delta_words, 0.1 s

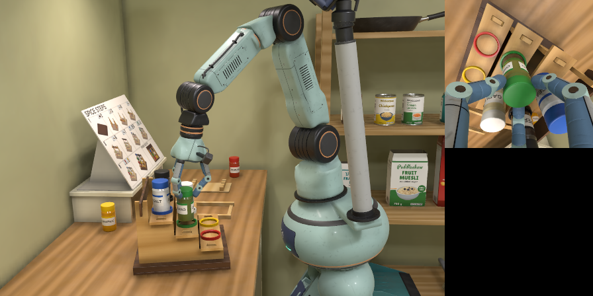R -111 399 1187, -15 99 -1, -99 -15 -7, 39, tips 0 -27 146, 23 14 147, -24 14 146. Base. Camera 1445, -1 23 97, 100 3 0

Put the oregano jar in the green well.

R right 1 down 7 near 1 tipaway 0 close 15t500513495i484490492m517492493 B500500500
